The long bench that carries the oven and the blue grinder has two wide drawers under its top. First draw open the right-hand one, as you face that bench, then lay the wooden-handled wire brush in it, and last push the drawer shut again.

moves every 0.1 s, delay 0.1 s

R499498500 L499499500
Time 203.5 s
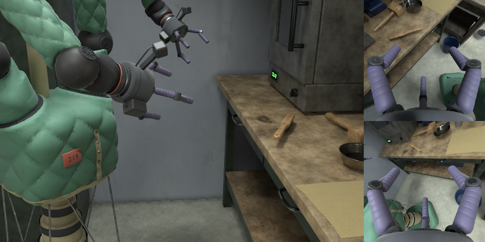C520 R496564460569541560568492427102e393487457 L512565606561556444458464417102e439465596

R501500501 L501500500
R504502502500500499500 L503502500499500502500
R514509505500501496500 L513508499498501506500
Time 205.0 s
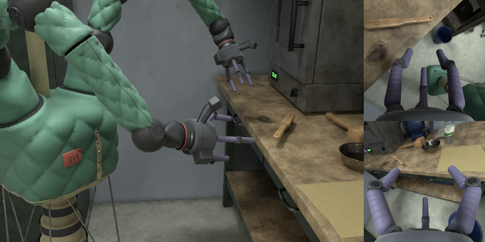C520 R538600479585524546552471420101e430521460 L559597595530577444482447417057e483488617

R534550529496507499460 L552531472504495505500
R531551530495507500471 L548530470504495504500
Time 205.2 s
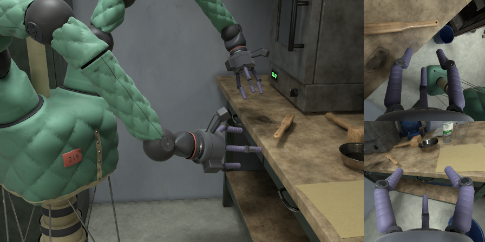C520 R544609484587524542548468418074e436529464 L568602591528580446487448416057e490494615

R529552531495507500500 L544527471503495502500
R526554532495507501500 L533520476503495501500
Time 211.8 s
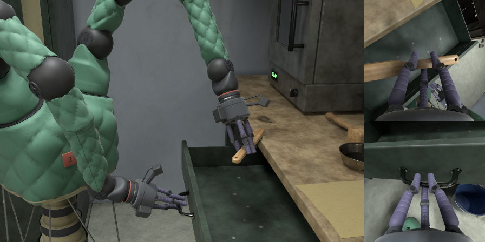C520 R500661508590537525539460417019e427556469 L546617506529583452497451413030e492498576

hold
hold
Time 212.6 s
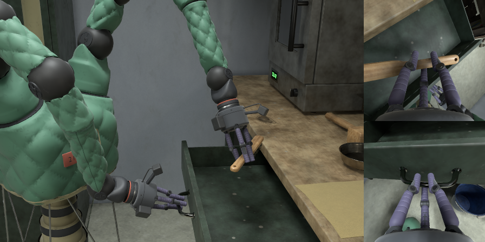C520 R500661508590537525539460417019e427556469 L546627505529583452496451413030e491507574

L498556501
L498557501
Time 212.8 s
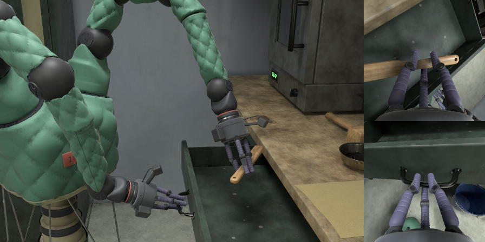C520 R500661508590537525539460417019e427556469 L546636505529583452496451413030e491517573

L498556501
L498553501
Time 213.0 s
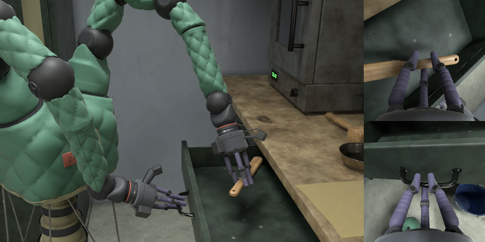C520 R499661508590537525539460417019e427556469 L546646505529583452496451413030e490526572

L498547501
L498540500
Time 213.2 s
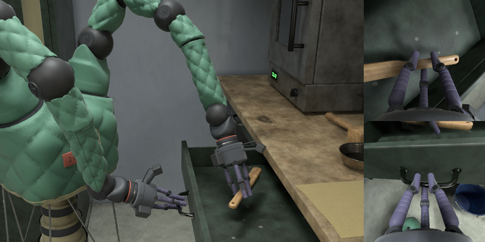C520 R499661508590537525539460417019e427556469 L546655505529583452496451413030e489535571

L498530500
L498521500
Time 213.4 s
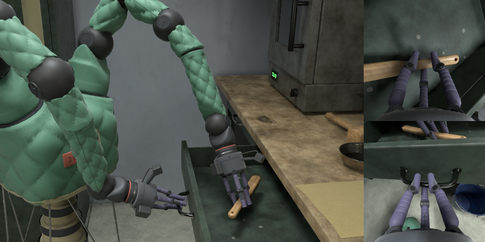C520 R499661508590537525539460417019e427556469 L546661505529583452496451413030e489541570

L499512501
L499505501500500499529
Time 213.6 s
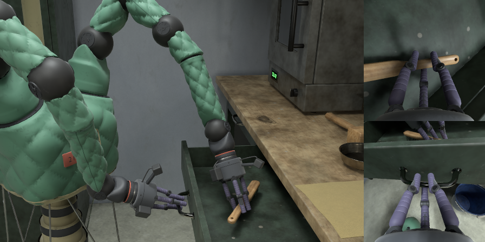C520 R499661508590537525539460417019e427556469 L546664505529583452497451413030e488544569

L499502500
hold
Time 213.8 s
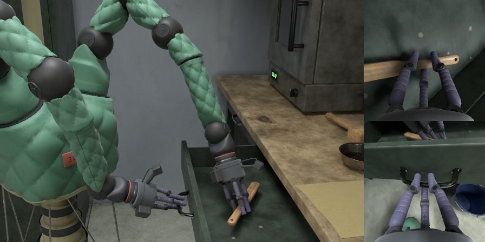C520 R499661508590537525539460417019e427556469 L545665505529583452496451413032e488545569

hold
hold
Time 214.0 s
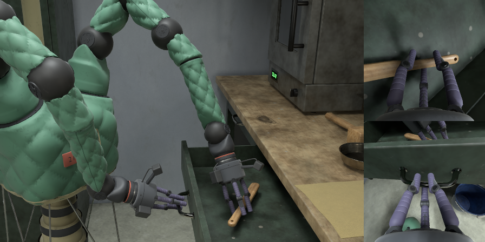C520 R499661508590537525539460417019e427556469 L546665505530583452496451413059e488545569

hold
hold
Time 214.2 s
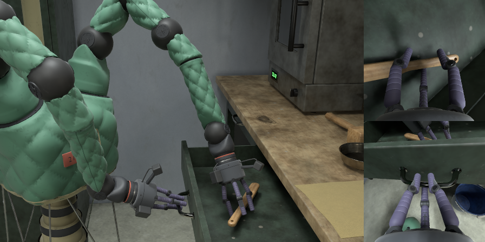C520 R499661508590537525539460417019e427556469 L546665505530583452496451413060e488545569

hold
L498496502
L497492504
L493483509
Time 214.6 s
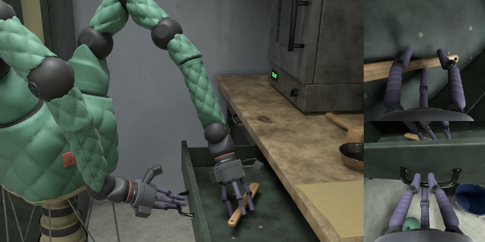C520 R499661508590537525539460417019e427556469 L545664506530583452496451413060e487544570

L490473514
L487464518
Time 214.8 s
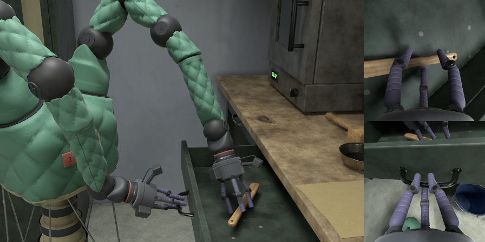C520 R499661508590537525539460417019e427556469 L544661508530583452496451413060e486540572

L487457520
L487452519
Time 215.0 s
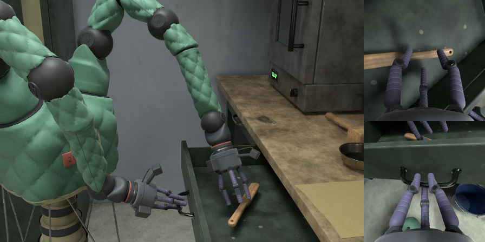C520 R499661508590537525539460417019e427556469 L542654511530582452496451413060e483534575

L487448518
R499500499 L487444517
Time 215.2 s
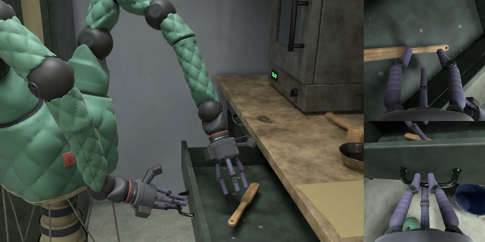C520 R499661508590537525539460417019e427556469 L540646514530582452496451413060e481526578

R501500499 L488442517
R508500500 L488441517501500501500
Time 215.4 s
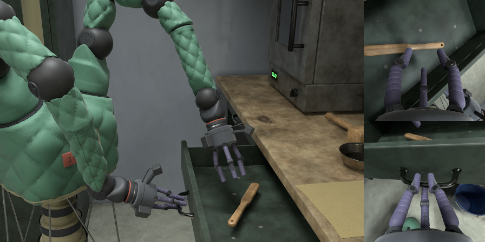C520 R499661508590537525539460417019e427556469 L538636517530582452496451413060e479517581

R518500501 L488442517
R534500502 L490450514
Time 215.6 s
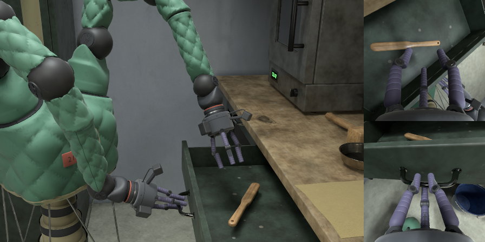C520 R501661508590537525539460417019e428556470 L536627520530583453497451413060e478507584

R547500503 L492460511
R556500504 L494475507
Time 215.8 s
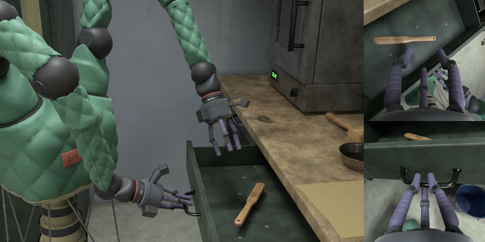C520 R508661508590537525539460417019e431556473 L535619522530583453497451413060e477500587

R562500505 L497486503
R564500505 L498494501
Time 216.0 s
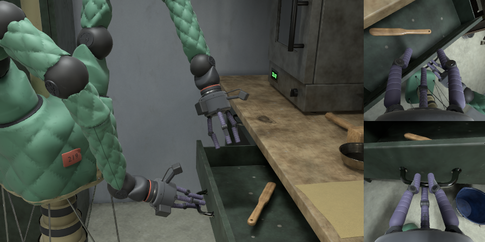C520 R519661509590537525539460417019e436557477 L534616523530583453497451413060e477497588

R565500505
R565500505
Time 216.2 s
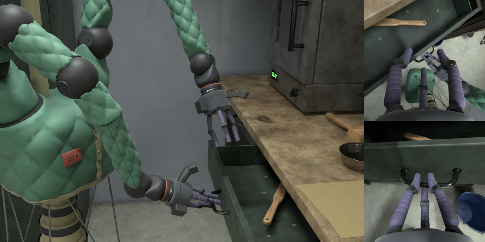C520 R530661510590537525539460417019e441559481 L534616523530583453497452413060e477496588

R564500505
R564500505
